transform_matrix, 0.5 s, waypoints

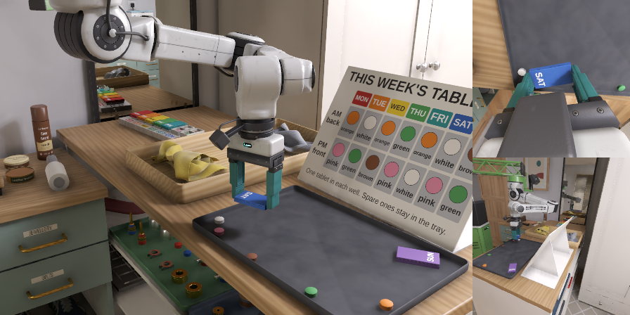R 389 -314 78, 0 -1 -100, -11 -99 1, 69. Base. Camera -364 -707 464, 81 47 -34, 50 -87 0
matrix: 0.994 -0.108 0.002 0.389 -0.108 -0.994 -0.006 -0.314 0.002 0.006 -1.000 0.078; gripper: 0.069
base: 0.000 0.000 0.000

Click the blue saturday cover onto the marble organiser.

matrix: 0.984 0.181 0.007 0.477 0.181 -0.984 0.000 -0.214 0.006 0.002 -1.000 0.111; gripper: 0.059
